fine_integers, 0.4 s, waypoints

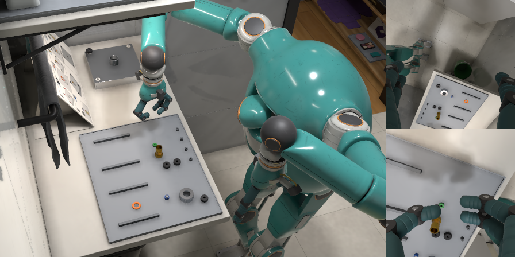R 387 -227 100, 0 -1 -100, -96 -28 0, 24, tips 0 -21 129, 12 20 131, -12 20 131. L 339 320 320, -1 0 -100, 96 26 -1, 126, tips 0 75 145, 12 -74 147, -12 -74 147. Base. Camera 848 885 1350, -33 -59 -74, -90 42 6
38708,-22729,9992,25064,-18832,92,2365,0,-2087,12898,1152,1969,13052,-1151,2006,13066,33906,31967,32035,-18999,-24893,37,12610,0,7514,14545,1151,-7404,14655,-1152,-7404,14655,0,0,0

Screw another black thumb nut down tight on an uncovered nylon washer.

37076,-12901,8276,30513,-7159,27,2370,0,-2079,12900,1152,1957,13060,-1152,2058,13088,33922,31976,31944,-18990,-24889,62,12610,0,7514,14544,1151,-7404,14655,-1151,-7404,14655,-25,-21,0
